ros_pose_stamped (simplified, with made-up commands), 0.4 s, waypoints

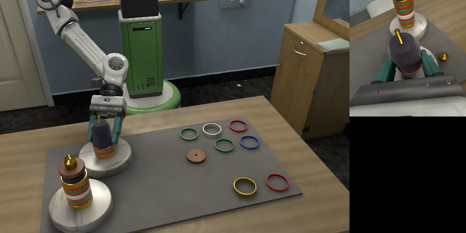R 746 -213 86, 79 -27 -55, -32 -95 0, 58. Base. Camera 1478 -162 669, -79 17 -58, 21 98 -1
pose: {position: {x: 0.7463, y: -0.2128, z: 0.0860}, orientation: {x: 0.870, y: -0.145, z: 0.466, w: 0.077}}
gripper: {position: 0.0582}
base: {forward: 0.0000, left: 0.0000, turn_left: 0.000}

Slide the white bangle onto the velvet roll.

pose: {position: {x: 0.7463, y: -0.2129, z: 0.0861}, orientation: {x: 0.870, y: -0.145, z: 0.465, w: 0.077}}
gripper: {position: 0.0733}
base: {forward: 0.0001, left: 0.0000, turn_left: 0.000}
